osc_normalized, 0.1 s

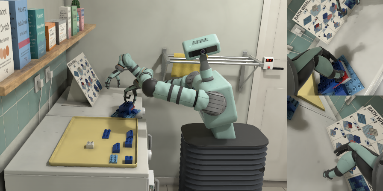R 639 -415 926, -1 0 -100, 86 51 -1, 64, tips 13 1 104, 18 78 105, 3 78 105. L 523 -164 909, 0 1 -100, -96 27 0, 23, tips 13 -15 105, 13 -63 105, 5 -37 62. Base. Camera 497 1695 1527, -3 -95 -30, -100 2 4

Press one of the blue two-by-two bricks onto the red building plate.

[0.000, 0.000, 0.000, 0.000, 0.000, 0.000, -0.60, 0.000, 0.000, 0.000, 0.000, 0.000, 0.000, 0.000, 0.000, 0.000, 0.000, 0.000, -0.004, 0.000, 0.000, 0.000, 0.44, 0.000, 0.000, 0.000, 0.000, 0.000, 0.000, 0.000, 0.000, 0.000, 0.000, 0.000, 0.000]
